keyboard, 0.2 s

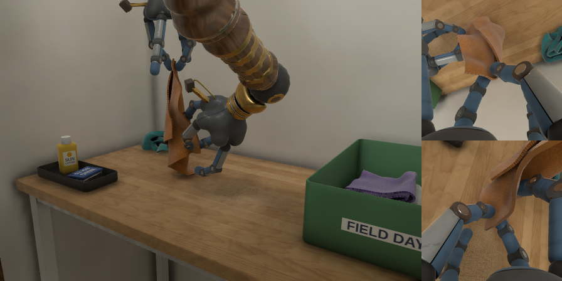R -45 229 857, -56 60 57, 77 14 62, 0, tips 0 -6 176, 59 0 179, 0 14 180, -65 0 179. L -94 31 923, 5 99 10, -97 3 24, 2, tips 0 10 179, 129 0 171, 1 -12 181, -116 0 177. Base. Camera 339, 0 25 97, 100 0 0

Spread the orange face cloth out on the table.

R> d17 r4 s8 k2 q1 l3 x1 L> d3 f4 s1 q4 x2
